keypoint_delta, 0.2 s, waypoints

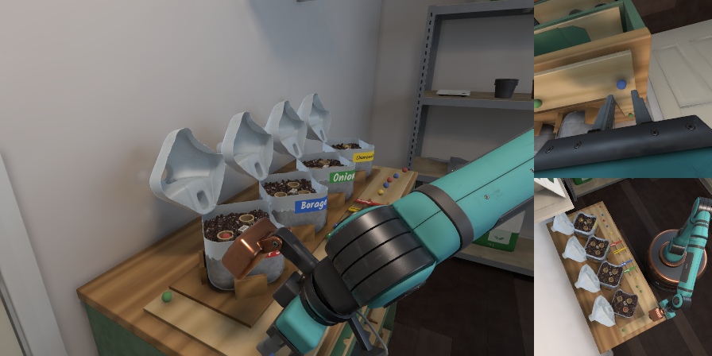R 1 380 349, -49 82 30, -52 0 -85, 29. Camera 436, -1 36 93, 100 2 0

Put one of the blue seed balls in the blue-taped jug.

R495523502
